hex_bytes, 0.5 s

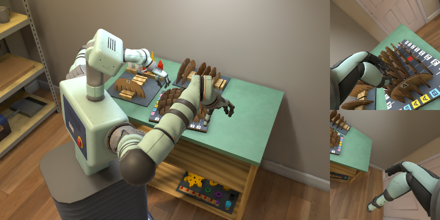R 174 717 758, 0 100 0, 84 0 55, 81, tips 13 -10 103, 18 89 104, 3 90 105. L -13 1027 1343, 12 99 -5, -97 13 20, 12, tips 13 -28 104, 19 -52 105, 3 -54 105. Base. Camera 1190, 0 67 74, 100 0 0

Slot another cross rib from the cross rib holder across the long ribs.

80C7F37F98008008000008008008008008008008008008007FF80C7ED800800800D1D7FF80E8098008008008008008008277EE7F3
